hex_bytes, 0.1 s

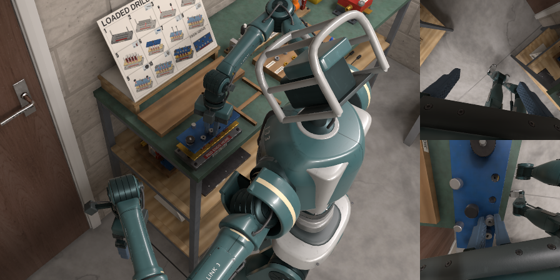R 52 1178 950, -3 100 -4, 92 1 -39, 17. L -154 1100 544, 0 100 0, 19 0 98, 110. Base. Camera 1286, 3 79 61, 100 -4 0

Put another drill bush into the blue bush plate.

800800800800800800EB0800800800800800800000800800800
